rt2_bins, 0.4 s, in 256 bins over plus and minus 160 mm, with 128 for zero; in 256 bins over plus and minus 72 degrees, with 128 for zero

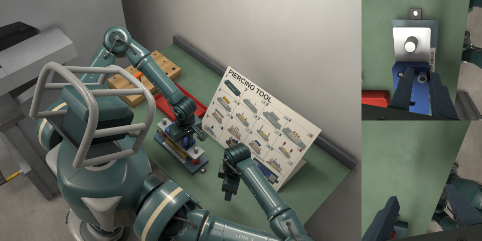R 302 -250 153, 0 0 -100, -92 -40 0, 66. L 351 -9 129, 1 1 -100, -95 33 -1, 23. Base. Camera -148 -455 1160, 44 41 -80, 66 -75 -2

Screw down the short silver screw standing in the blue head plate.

0 128 128 128 128 128 128 102 128 128 128 128 128 128 255 128 128 128
